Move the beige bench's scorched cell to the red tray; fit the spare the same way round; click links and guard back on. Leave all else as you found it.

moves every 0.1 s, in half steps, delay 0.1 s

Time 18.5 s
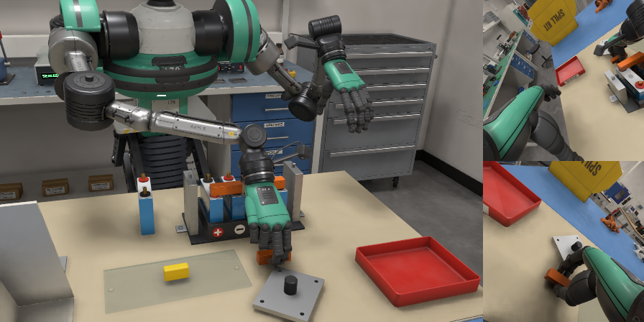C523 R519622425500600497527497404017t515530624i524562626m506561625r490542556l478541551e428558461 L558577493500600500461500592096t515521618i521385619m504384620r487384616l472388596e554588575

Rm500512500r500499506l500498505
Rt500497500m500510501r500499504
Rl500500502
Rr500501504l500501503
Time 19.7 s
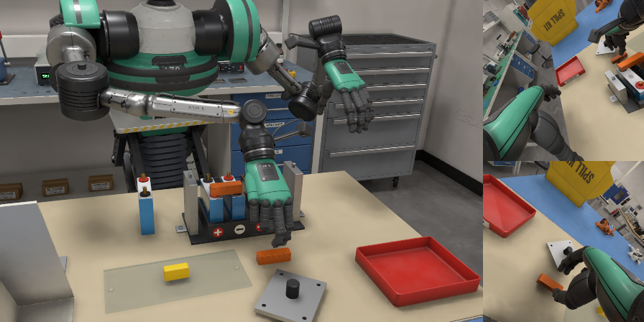C523 R518608425500600497526497404033t515523624i524570626m507572626r490541566l479539559e426551459 L558577493500600500461500592096t515521618i521385619m504384620r487384616l472388596e554588575

R496424576
R494434587503500503500
R494446596e509476500
R497458597505500502500e512480503
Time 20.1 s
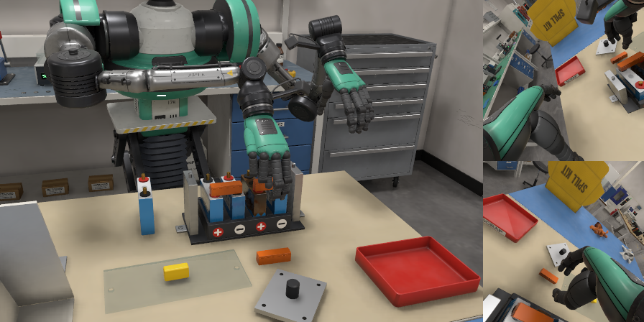C523 R518592439500600498526498404033t515522624i524571626m506571625r490541566l478539560e425546457 L558577493500600500461500592096t515521618i521385619m504384620r487384616l472388596e554588575

R496500571
R499544538t500502500i500497500m500498500
R499566513t500505500i500494500m500495500
R502554504t500505500
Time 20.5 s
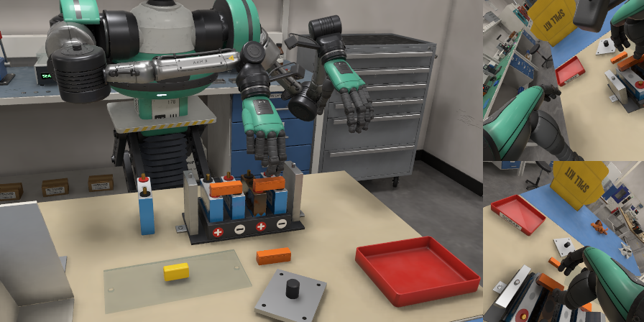C523 R517591454499600500526500404033t515523624i524570626m506570625r490541566l478539560e427545458 L558577493500600500461500592096t515521618i521385619m504384620r487384616l472388596e554588575

R500532500t500505500i500494500m500495500
Rt500504500i500494500m500495500
Rt500504500i500494500m500495500
Rt500504500i500494500m500495500
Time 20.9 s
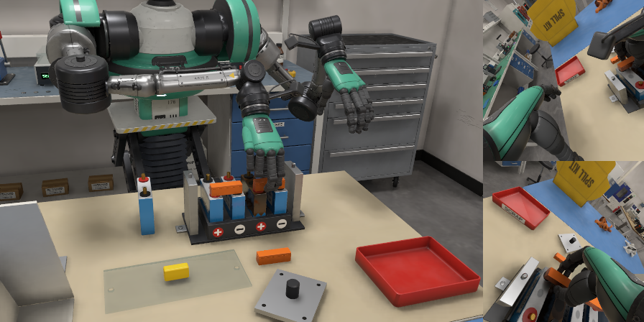C523 R517598454499600500526500404019t515529624i524562626m506564625r490541566l478539560e427549458 L558577493500600500461500592096t515521618i521385619m504384620r487384616l472388596e554588575

Rt500504500i500499499m500495500
Rt500505499i499495498m500498499
Rt501517494i498489496m500493496r500500498l501501498
Rt503528488i497483494m499488493r500500497
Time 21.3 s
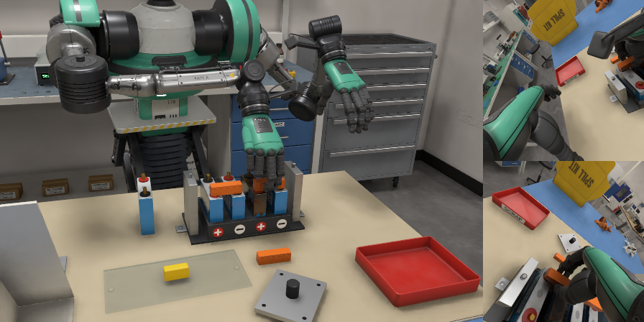C523 R517598454499600500526500404015t515531625i524561626m506561626r490541566l478539560e427549458 L558577493500600500461500592096t515521618i521385619m504384620r487384616l472388596e554588575

Rt504531486i497481493m499485493l501500497
Rt504531486m499485493r500500497l500500497
R499492503r500500497
R501486502r500500497l500500498
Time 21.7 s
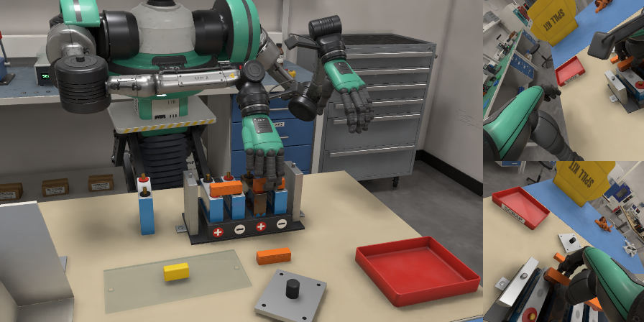C523 R517598454499600500526500404012t516533624i525560626m505560625r490540562l479539556e427549458 L558577493500600500461500592096t515521618i521385619m504384620r487384616l472388596e554588575

R501478502i495481492r500500497l501501498
R501472502
R498470501r500501497l500501498
R500466500e498480496
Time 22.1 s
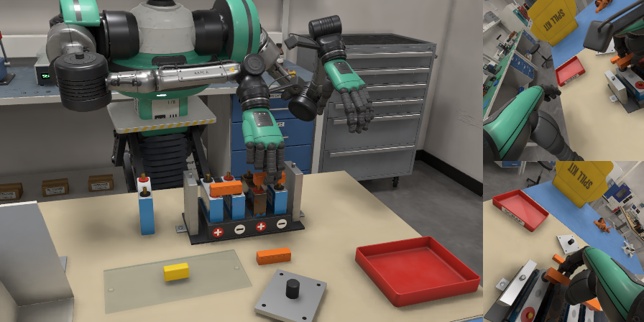C523 R517595454499600500526500404012t515533624i524560626m505560625r491540559l479540553e427548458 L558577493500600500461500592096t515521618i521385619m504384620r487384616l472388596e554588575

R499474498
R500488500r499501498l500501499
hold
hold
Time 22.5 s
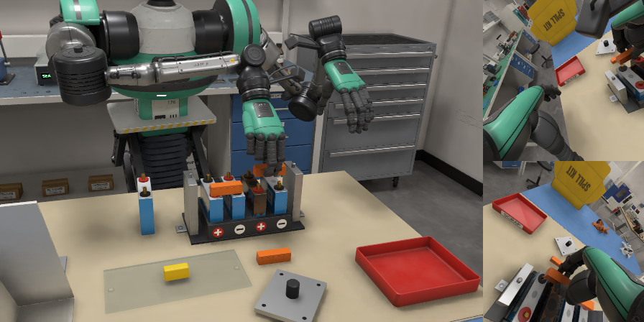C523 R517590454499600500526500404012t515533624i524560626m505560625r490542556l478541552e427545458 L558577493500600500461500592096t515521618i521385619m504384620r487384616l472388596e554588575

R480496485 L480504489499504498500e511490504
R458494468t503529487m500486493r500501499l500500499 L458510474498508496500e523474508
R435494450 L434518459500512496500e534460503
R422494442t503528488i497482493m500487494 L420524452499512494500e524470481
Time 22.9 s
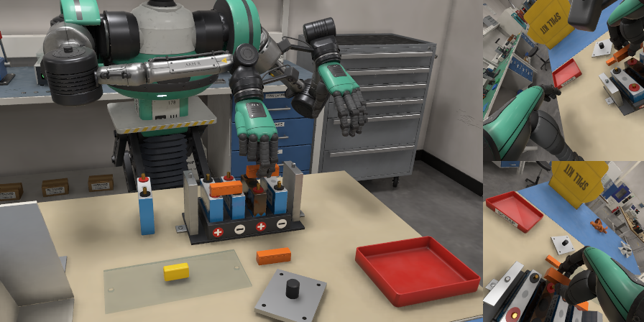C523 R512590450499600500526500404012t515533624i524560626m505560625r490542556l478542551e423545456 L553579490501600500464501593096t515521618i521385619m504384620r487384617l472388596e557586576

R414494437i497483493 L414528448499514494500
R413494435t503527489 L413528446498516494500
R415492435e408492494 L413528446496516495500
R417492436e410490500 L413528446496516495500
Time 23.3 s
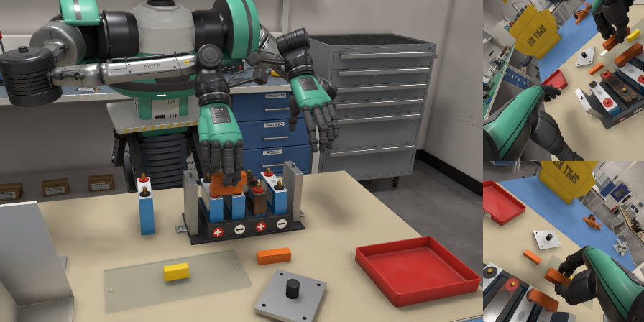C523 R494589437499600500526501404012t515533624i523560626m506560625r490543555l478542551e404545453 L535585479506600500474502597096t515521618i521385619m504384620r487384617l472388596e559583568

R416492436e413492505 L414528448498514494500
R414492437e413494511 L414528448498514494500
R414492437498500501500 L415532450498514494500
R416492436 L423536453496514495500
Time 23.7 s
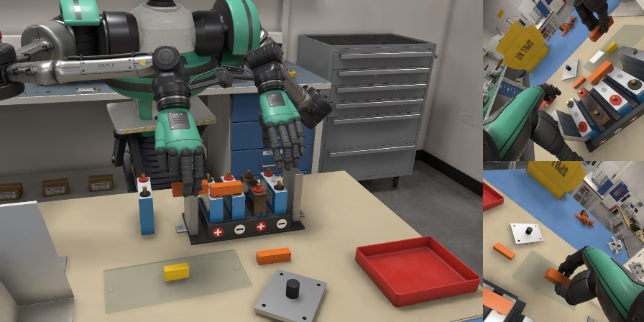C523 R477587424499600500526501404012t515533624i523560626m506560625r490543555l478542551e387543454 L518591468510599497485504599096t515521618i521385619m504384620r487384617l472388596e554587554

R416494438 L444540466497510497500
R421492438 L468538481497506499500
R435494450 L488526492
R452496464e467492514
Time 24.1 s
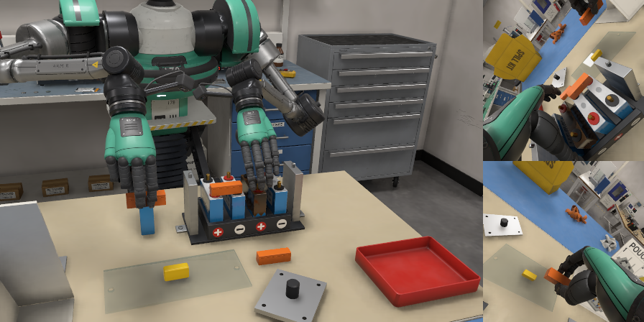C523 R460586411499600500526500404012t515533624i523560626m506560625r490543555l478542551e372543458 L507599462512599495491506599096t515521618i521385619m504384620r487384617l472388596e548590547

R475498483
R491498493
hold
hold
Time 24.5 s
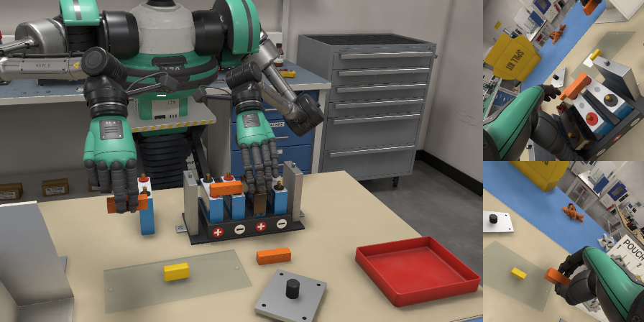C523 R455586408499600500526500404012t515533624i523560626m506560625r490543555l478542551e368542460 L507599462512599495491506599096t515521618i521385619m504384620r487384617l472388596e548591548

L500518500500502500500
L498534501t500496502i500504502m500503502r500503502l500504504
L499544503501502497500t500491505i500509505m500509505r500509505l500509507
L501538502499502498500t500488506i500512506m500513505r500513505l500511508
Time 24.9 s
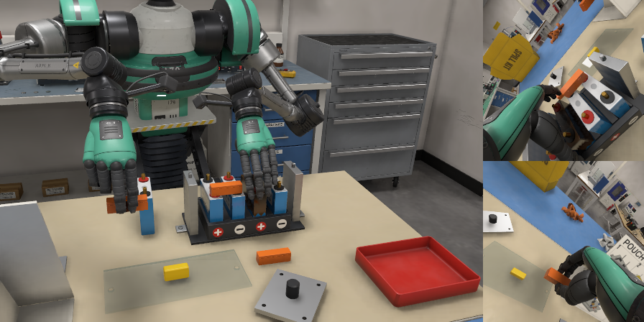C523 R455586408499600500526500404012t515533624i523560626m506560625r490543555l478542551e368542460 L507605462513599495492506600096t515518620i521389621m504388622r487387619l472391599e548592551

L500524500t500488504i500512504m500513503r500513503l500509506
Lt500491502i500511502m500511501r500511501l501509504
Lt500501500m500498500l501508504
Lt500504499i500505500r500499500
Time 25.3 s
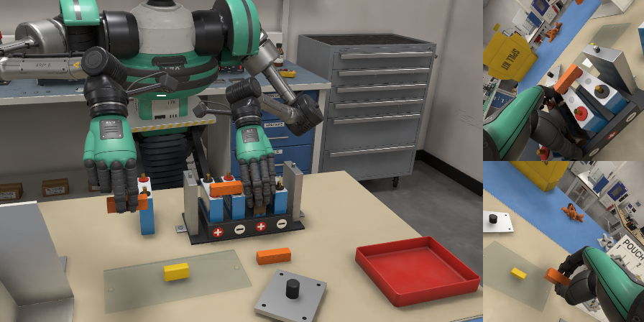C523 R455586408499600500526500404012t515533624i523560626m506560625r490543555l478542551e368542460 L507608462513599494493507600096t515510623i521402625m504396625r487399621l473404607e548592552

Li500505500
Lt500497501i500501500m500502500r500501500l499497499
Lt500481505i499507501m500507501r501503501
Lt501464505i499516501m500512501r501505501
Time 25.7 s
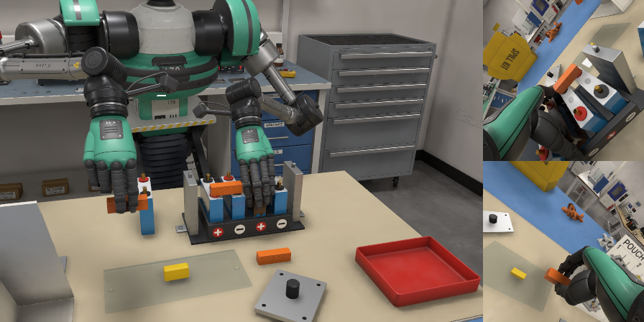C523 R455586408499600500526500404012t515533624i523560626m506560625r490543555l478542551e368542460 L507608462513599494493507600096t515514622i521405625m504394625r487397621l472405607e548592552

Lt501453502i499523500m500515501r501508501
Li499517500m501517501r501510502
Lt500459500i499513499m502524500r501513502l500503501
Li498509499m502526500r502514503
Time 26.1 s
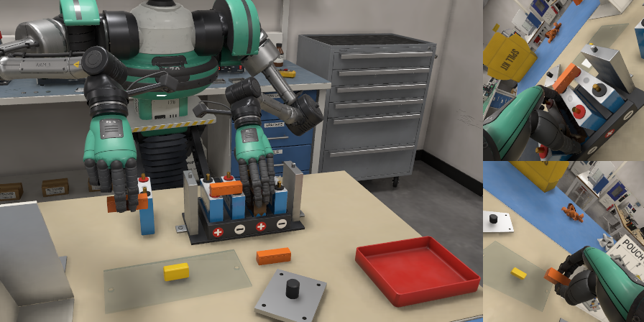C523 R455586408499600500526500404012t515533624i523560626m506560625r490543555l478542551e368542460 L507608462513599494494507600081t516502625i522420626m503393625r486395621l472406607e548592553

hold
Li498507499
hold
L501492497
L500478500502500499500t499461500
L499456498
L500432500
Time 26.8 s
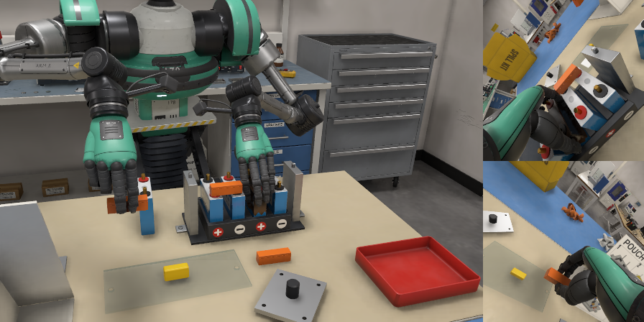C523 R455586407499600500526500404012t515533624i523560626m506560625r490543555l478542551e368542460 L507605462513599495495505600081t516502625i522420626m502393625r486395621l472407608e548592551

L498416501
L500400500
L508394494t497462499m504527500r503514502
L521394484
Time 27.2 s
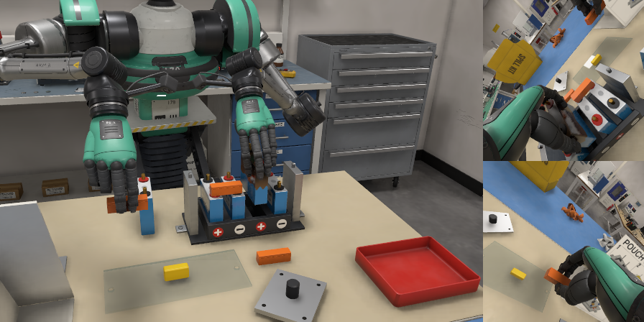C523 R455586408499600500526500404012t515533624i523560626m506560625r490543555l478542551e368542460 L507589462513599495494506600080t516502625i522420626m502392625r486395621l472407608e548589544

L549416463
L574442444t496463499
L589472433
L594488431498500501500
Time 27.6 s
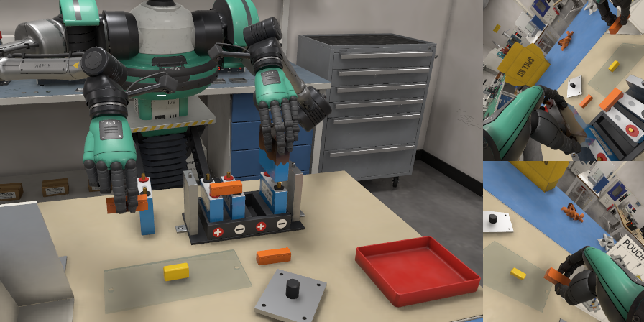C523 R455586408499600500526500404012t515533624i523560626m506560625r490543555l478542551e368542460 L521574452513599496494505600080t515502625i522421626m503392625r486395621l472407608e550580533

L596496430
L595496428
L593498429
L593500429497498499500
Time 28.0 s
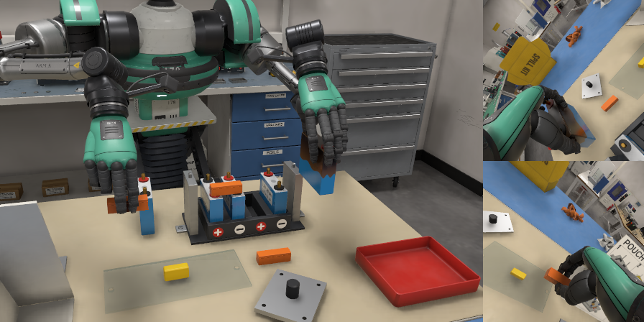C523 R455586408499600500526500404012t515533624i523560626m506560625r490543555l478542551e368542460 L540575437512599496494505600080t515502625i522421626m503392625r486395621l472407608e552575530

L593502429
L593506429
L591520432t497464500i497506499r503515503
L582540438497500499500
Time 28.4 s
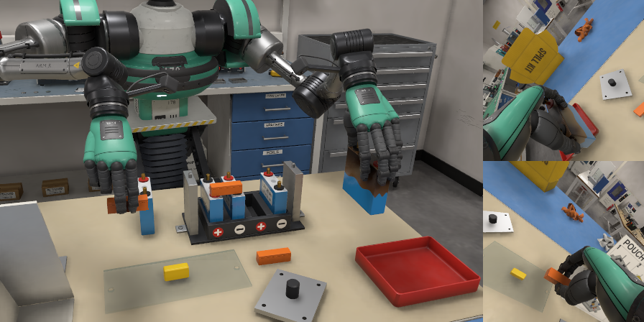C523 R455586408499600500526500404012t515533624i523560626m506560625r490543555l478542551e368542460 L557576424512599496493504600080t515502625i522421626m503392625r486395621l472407608e551570525

Rt502526489i498484494m500488494 L565568450
L546586465
L524584481
L510566493
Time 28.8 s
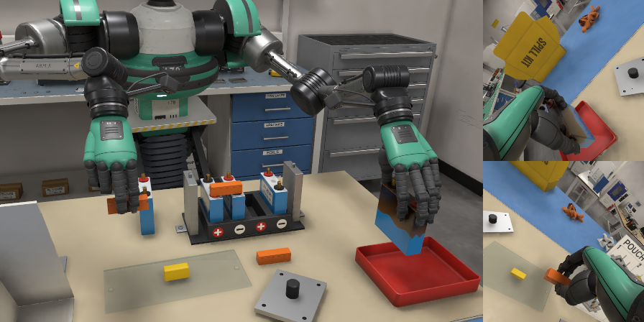C523 R455586407499600500526500404012t514533624i524559626m506560625r490543555l478542551e368542460 L569591415512599496493504600080t514502625i522421626m503392625r486395621l472407608e549566520

R499498503 L502536499
L499512503497498499500
hold
Rt504527489m499487494 L498494501
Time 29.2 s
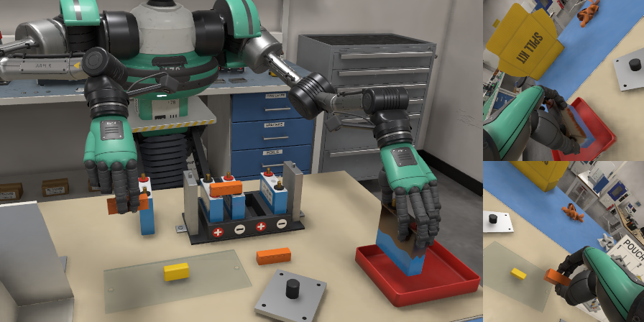C523 R456586408499600500526500404012t514532624i524559626m506560625r490543555l478542551e368542460 L570599414512599495493506600080t514502625i522421626m503392625r486395622l472407608e547569521

Lt498465500m504528500
hold
hold
L496492502
hold
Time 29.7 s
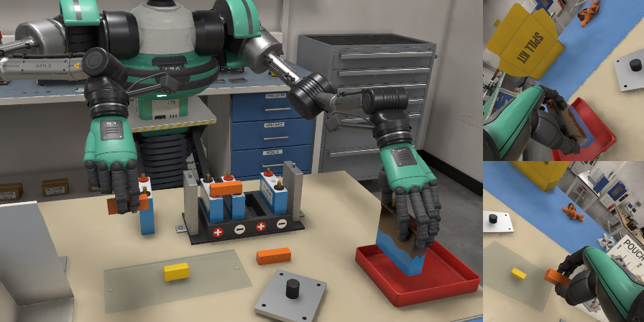C523 R456586408499600500526500404012t514532624i524559626m506560625r490543555l478542551e368542460 L570598414512599495493506600080t514502625i522421626m503392625r487395622l472407608e547569521

L499494503
hold
Rt505527489
L501502502
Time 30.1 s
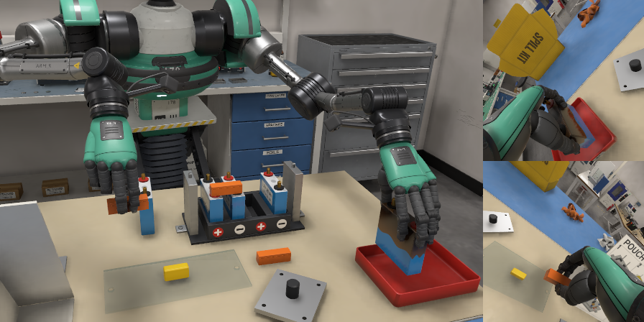C523 R456586408499600500526500404012t514532624i524559626m506560625r490543555l478542551e368542460 L570598414512599495493506600080t514502625i522421626m503392625r487395622l472407608e548570521

L506514504497502503500
L509526505
L506532504t499465501
L501530502
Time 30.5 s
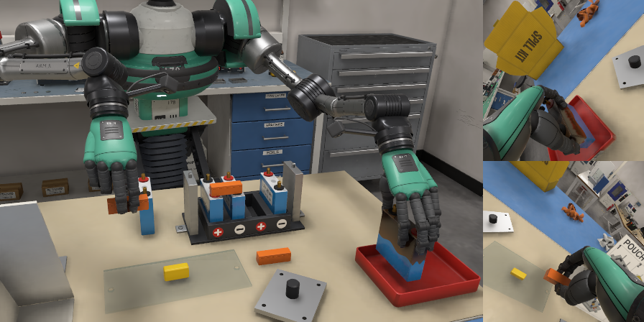C523 R456586408499600500526500404012t515532624i524559626m506560625r490543555l478542551e368542460 L571603414511599494493507600080t514502625i522421626m503392625r487395622l472407608e548571522

L498526501500500500500
L498516501t499482502i498503500m502515502r502508502
Lt500499500i500501500m500501500r500501500
L501496502t500501500i500499500m500499499r500499500l500499500
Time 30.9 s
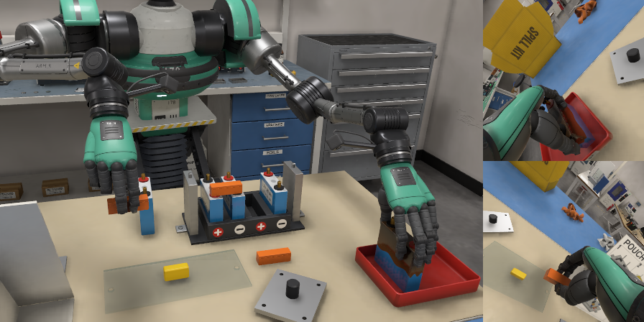C523 R455586408499600500526500404012t515532624i524559626m506560625r490543555l478542551e368542460 L571608414510599494494507600083t514504625i522420626m503391625r486394621l472407608e547573523

Lt500501500i500498500m500499499r500499500
Lt500501500i500497500m501498499r500498500l500498499
Li500497500m501498499r500498499l500497499
Lt500508497i499487499m501492494r501492495l500492496
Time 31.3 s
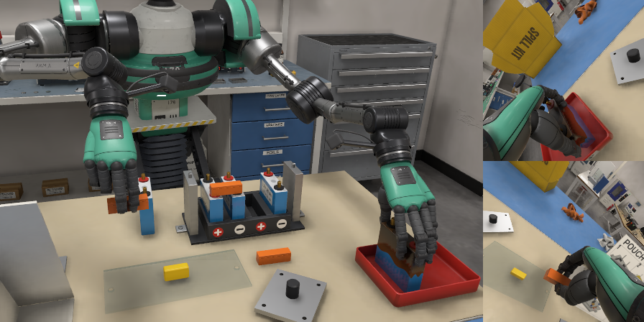C523 R455586408499600500526500404012t515532624i524559626m506560625r490543555l478542551e368542460 L571608414510599494494507600088t514507624i522418626m503389624r486392621l472406608e547573523

Lt500516492i499474497m501488490r501492494l499482490
Rt506527489 Lt501516492i499472495m500490493r501491494l500485491
Lt500507497i499482495m500497498r501496497
Lt501499501i500494497m500502502r500499500l500497498
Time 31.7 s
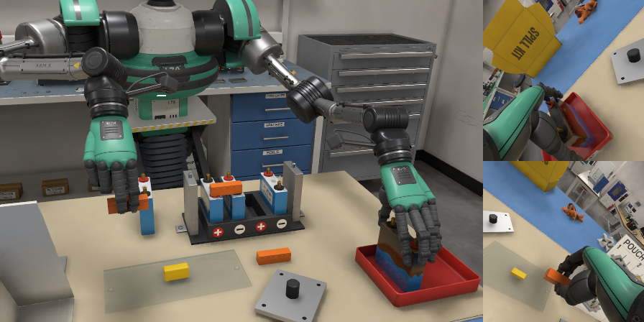C523 R455586408499600500526500404012t516532624i525559626m506560625r490543555l478542551e368542460 L571608415511599494493507600096t515522618i521390622m504378615r487382615l472391599e547572523

Lt501496502i500500499m500504503r500502502
Lm500504503r500504503l500501500
Lt500499500m500505503r500505503
Lm500505503
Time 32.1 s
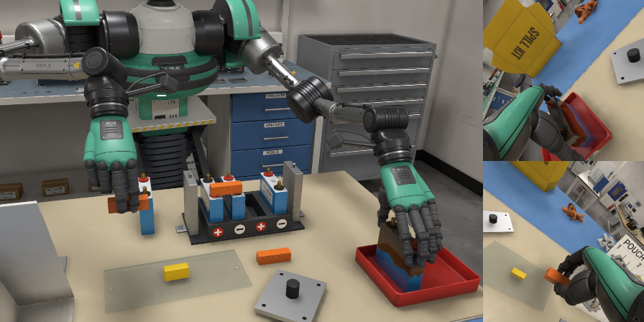C523 R455586408499600500526500404012t516532624i525559626m506559625r490543555l478542551e368542460 L571608415511599494493507600096t516518619i521388621m504383619r487385617l472390598e547572523

Lm500505503
hold
L501500502l500500501
L501496502
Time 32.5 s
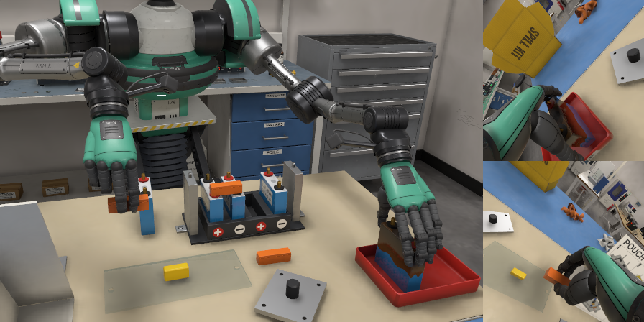C523 R455586408499600500526500404012t516532624i525559626m506559625r490543555l478542551e368542460 L571608415511599494493507600096t515519619i521388621m504387622r487387618l472390598e547573523

L500472500
L494444502t500503498i500497498m500497498r500497498l500498498
L472430510
L444438522e512504517
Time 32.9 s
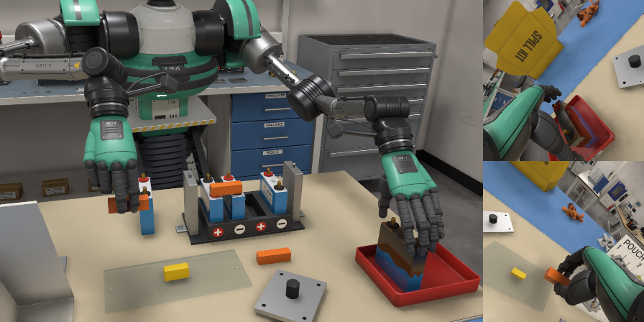C523 R455586408499600500526500404012t516532624i525559626m506559625r490543555l478542551e368542460 L571601415511599494493507600096t516520618i521387620m504386621r487386617l472390598e548571522

Rt503528489 L416458532l499497497e509520525
L399480538
L387496540503502501500
L387496540
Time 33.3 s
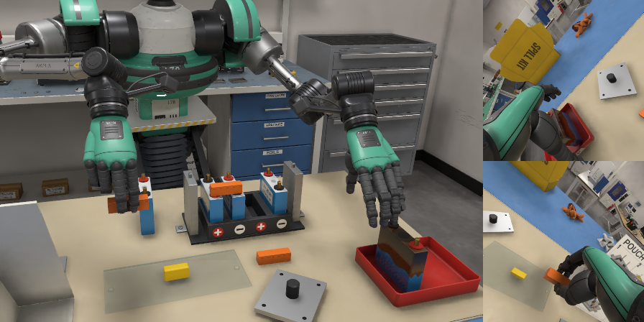C523 R455586408499600500526500404012t516532624i525559626m506560625r490543555l478542551e368542460 L553593421511599493493507599096t516521617i521385619m504385620r487384616l472390598e549575527

L387494540502500499500
L387496540502500499500
L387496540
L387496540
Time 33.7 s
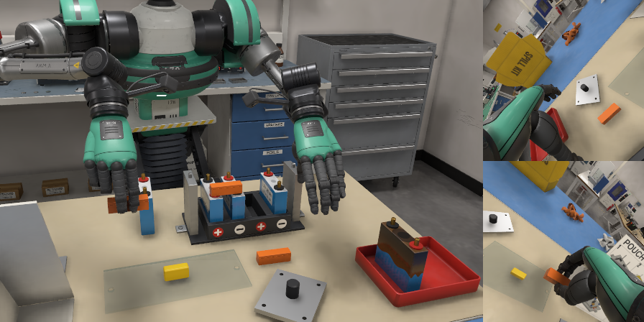C523 R455586408499600500526500404012t516532624i525559626m506560625r490543555l478542551e368542460 L530592429512599493494507600096t516521617i521385619m504385620r487384616l472390598e546582530

L387494540
L387494540502502499500
L387496540
L389494540
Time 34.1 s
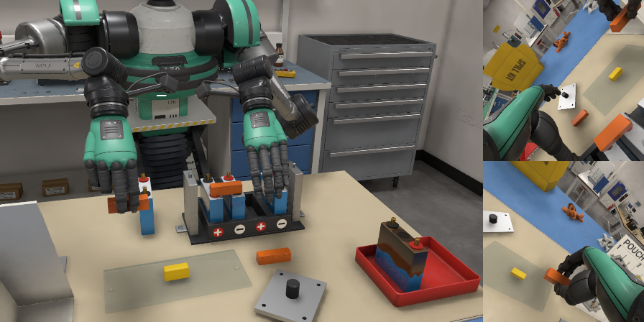C523 R455586408499600500526500404012t516532624i525559626m506560625r490543555l478542551e368542460 L507591438512599493494507600096t516521617i521385619m504385620r487384616l472390598e540586529

L389492540e460506474
L388492538e474486465
L388494538e488468457
L389494540502502499500e489454450
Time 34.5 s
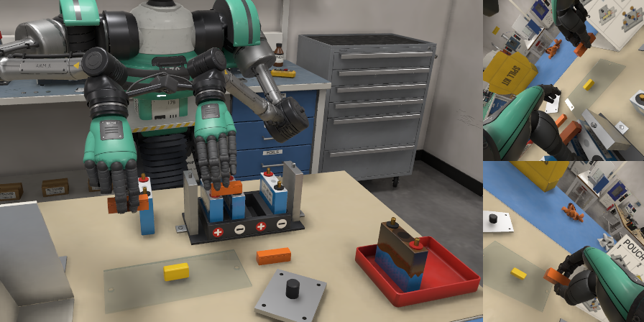C523 R455586408499600500526500404012t516532624i525559626m506560625r490543555l478542551e368542460 L484589446512599493494507600096t516521617i521385619m504385620r487384616l472390598e533587524

L389494542e482448444
L389494540e470444441
L392508538e463446446
L401522534e461452456
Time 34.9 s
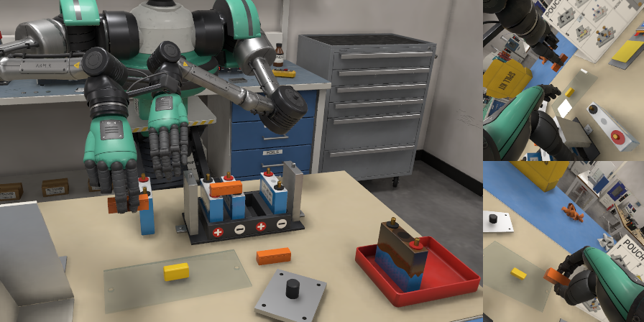C523 R455586408499600500526500404012t516532624i525559626m506560625r490543555l478542551e368542460 L459589455513599494495507600096t516521617i521385619m504385620r487384616l472390598e527574510

L434540524e473478477
L468548512e488504497
L491536504
hold
